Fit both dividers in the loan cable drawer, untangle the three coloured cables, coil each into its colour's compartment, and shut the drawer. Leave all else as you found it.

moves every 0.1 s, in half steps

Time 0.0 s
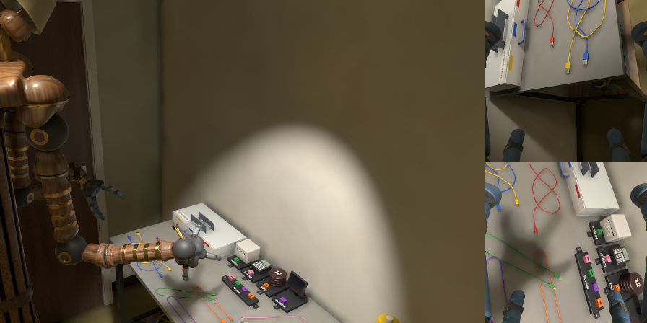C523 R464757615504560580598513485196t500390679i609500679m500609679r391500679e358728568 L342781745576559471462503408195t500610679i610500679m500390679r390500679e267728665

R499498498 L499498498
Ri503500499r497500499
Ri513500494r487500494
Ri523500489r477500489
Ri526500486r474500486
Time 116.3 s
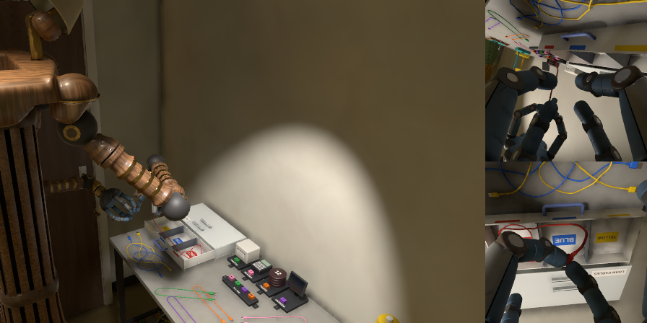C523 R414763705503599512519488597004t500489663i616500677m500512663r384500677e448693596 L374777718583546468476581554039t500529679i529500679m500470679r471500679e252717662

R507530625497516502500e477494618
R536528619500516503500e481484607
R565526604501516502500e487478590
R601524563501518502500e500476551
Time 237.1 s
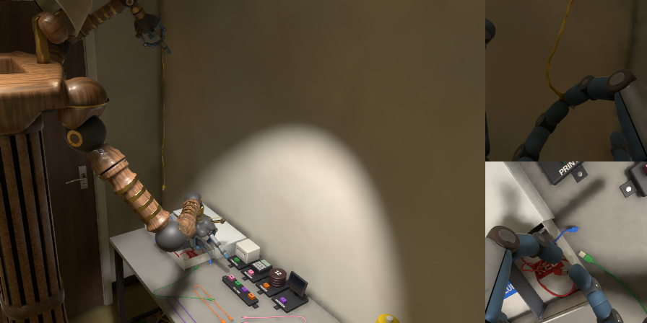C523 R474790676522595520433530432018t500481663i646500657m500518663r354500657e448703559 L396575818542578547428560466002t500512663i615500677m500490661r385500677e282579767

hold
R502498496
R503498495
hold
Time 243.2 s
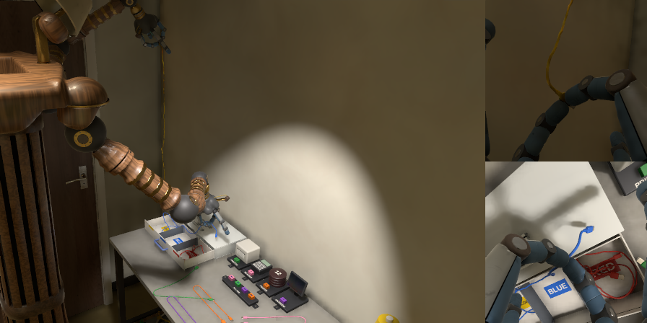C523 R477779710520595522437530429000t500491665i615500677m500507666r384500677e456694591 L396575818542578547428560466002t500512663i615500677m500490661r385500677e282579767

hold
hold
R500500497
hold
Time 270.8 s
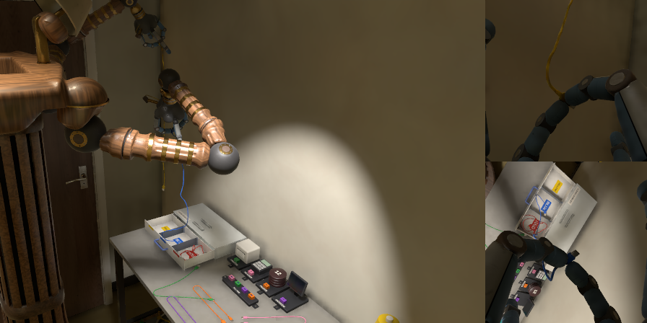C523 R433649676496589544587481546005t500489663i616500677m500513663r373500673e490632571 L396575818542578547428560465002t500512663i615500677m500490661r385500677e282579767

R529550472496472485500
R531548478498470484500
R535544483498470484500
R534534488497474487500e495516468
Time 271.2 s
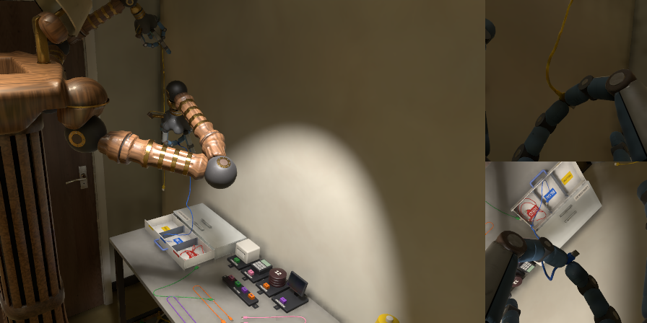C523 R441659672496591542572473564005t500489663i616500677m500513663r373500673e488640561 L396575818542578547428560466002t500512663i615500677m500490661r385500677e282579767

R529526495500480490500e496512475
R524518498499486493500
R516512498499490493500
R508506497499494496500
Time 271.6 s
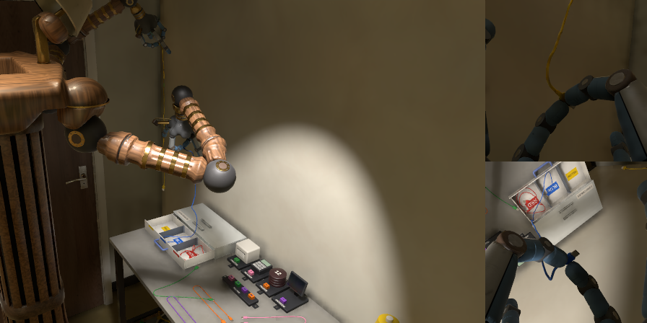C523 R446663673497591541563470572005t500489663i616500677m500513663r373500673e488642558 L396575818542578547428560465002t500512663i615500677m500490661r385500677e281579767

R502500496
hold
hold
hold
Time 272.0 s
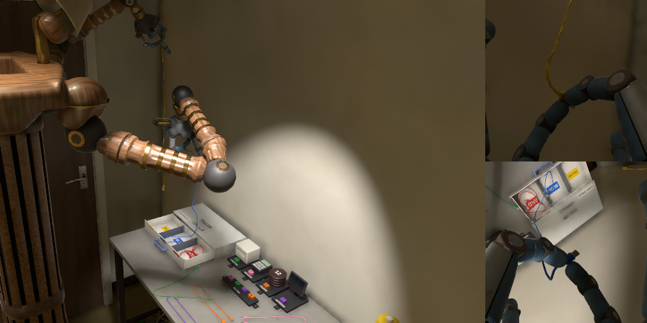C523 R446663673497591541562470572005t500489663i616500677m500513663r373500673e488642557 L396575818542578547428560465002t500512663i615500677m500490661r385500677e281579767

hold
R498500497
hold
hold
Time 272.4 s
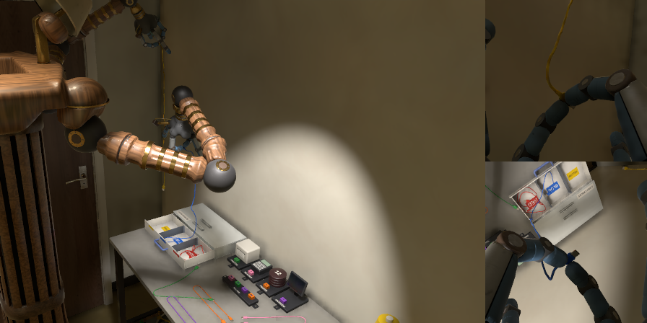C523 R446664673497591541562470572005t500489663i616500677m500513663r373500673e488642558 L396575818542578547428560466002t500512663i615500677m500490661r385500677e282579767

hold
hold
hold
hold
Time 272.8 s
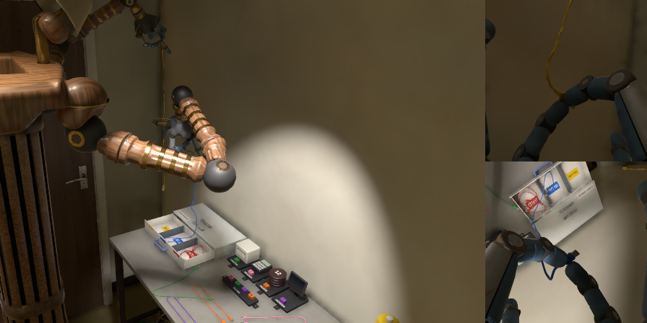C523 R446664673497591541562470572005t500489663i616500677m500513663r373500673e488642558 L396575818542578547428560465002t500512663i615500677m500490661r385500677e282579767

hold
hold
hold
hold
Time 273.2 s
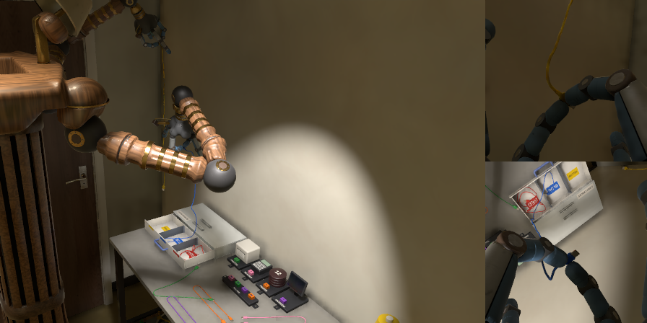C523 R446664673497591541562470572005t500489663i616500677m500513663r373500673e488642558 L396575818542578547428560465002t500512663i615500677m500490661r385500677e282579767

hold
hold
hold
hold
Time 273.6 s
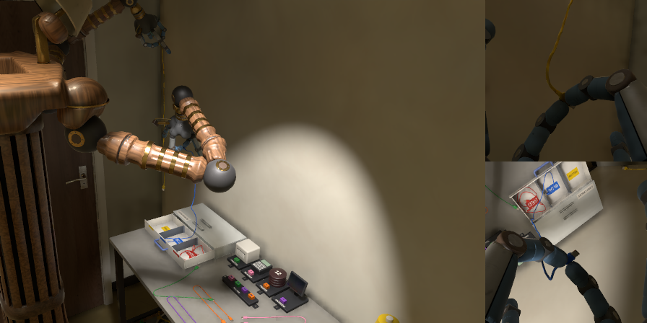C523 R446664673497591541563470572005t500489663i616500677m500513663r373500673e488642558 L396575818542578547428560465002t500512663i615500677m500490661r385500677e282579767

hold
hold
hold
hold
